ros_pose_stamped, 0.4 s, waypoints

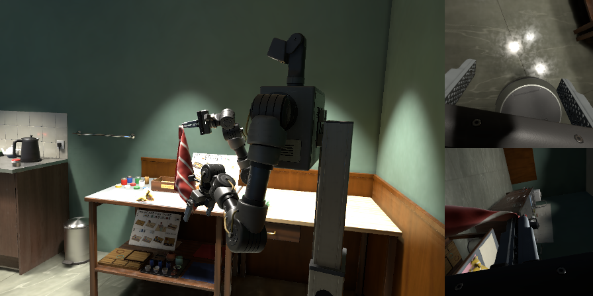R 574 -112 1354, 95 23 -19, 18 5 98, 2. L 390 87 1003, 38 -16 -91, -40 -92 0, 104. Base. Camera -167 1166 1423, 39 -91 -12, -92 -40 3
right_pose: {position: {x: 0.5745, y: -0.1120, z: 1.3544}, orientation: {x: 0.474, y: 0.608, z: 0.501, w: 0.394}}
right_gripper: {position: 0.0020}
left_pose: {position: {x: 0.3904, y: 0.0875, z: 1.0026}, orientation: {x: 0.957, y: -0.200, z: 0.207, w: 0.043}}
left_gripper: {position: 0.1040}
base: {forward: 0.0000, left: 0.0000, turn_left: 0.000}

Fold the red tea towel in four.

right_pose: {position: {x: 0.5792, y: -0.1117, z: 1.3527}, orientation: {x: 0.475, y: 0.608, z: 0.500, w: 0.393}}
right_gripper: {position: 0.0034}
left_pose: {position: {x: 0.3941, y: 0.0879, z: 1.0007}, orientation: {x: 0.958, y: -0.200, z: 0.203, w: 0.042}}
base: {forward: -0.0231, left: 0.0000, turn_left: -0.011}
